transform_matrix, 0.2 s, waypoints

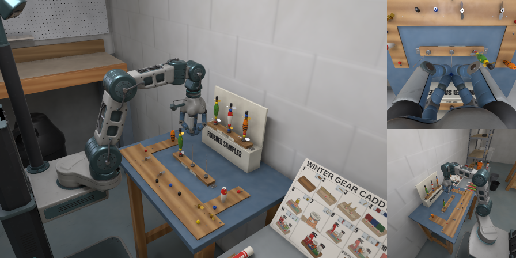R 522 -176 198, 0 0 -100, 70 71 0, 8, tips 0 -14 157, 13 0 157, 0 14 157, -13 0 157. Base. Camera -91 -1057 784, 50 72 -47, 82 -57 1
matrix: -0.714 0.700 0.000 0.522 0.700 0.714 -0.002 -0.176 -0.001 -0.001 -1.000 0.198; gripper: 0.008; thumb: 0.000 -0.014 0.157; index: 0.013 0.000 0.157; middle: 0.000 0.014 0.157; ring: -0.013 0.000 0.157
base: 0.000 0.000 0.000

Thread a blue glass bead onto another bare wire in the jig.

matrix: -0.714 0.700 0.001 0.522 0.700 0.714 -0.002 -0.176 -0.002 -0.001 -1.000 0.182; gripper: 0.000; thumb: 0.000 -0.009 0.155; index: 0.006 0.000 0.153; middle: 0.000 0.005 0.153; ring: -0.006 0.000 0.153
